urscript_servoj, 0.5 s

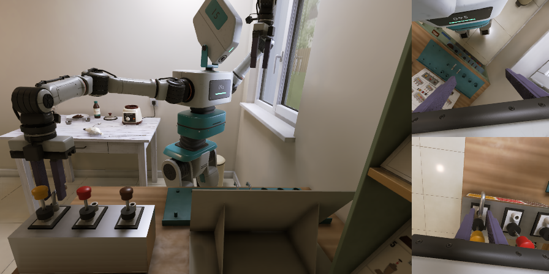R joints 75 118 -83 68 99 -86 1, 108 -767 179, 0 0 -100, 78 63 0, 29. L joints 144 13 -88 74 -40 114 -107, 320 40 546, 0 0 -100, 0 100 0, 128. Torso joints 393. Base. Camera 720 -933 539, -54 78 -33, 81 59 5
servoj([1.3053, 2.0517, -1.4511, 1.1801, 1.7302, -1.5077, 0.0195]) # right
rq_move(196) # right
servoj([2.5143, 0.2268, -1.5432, 1.2842, -0.6923, 1.9970, -1.8669]) # left
rq_move(0) # left
set_torso([0.393])
set_base([0.000, 0.000, 0.0000])

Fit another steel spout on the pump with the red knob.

servoj([1.2392, 2.1055, -1.2115, 1.3332, 1.7189, -1.6735, 0.1561]) # right
set_base([0.000, 0.000, -0.0005])
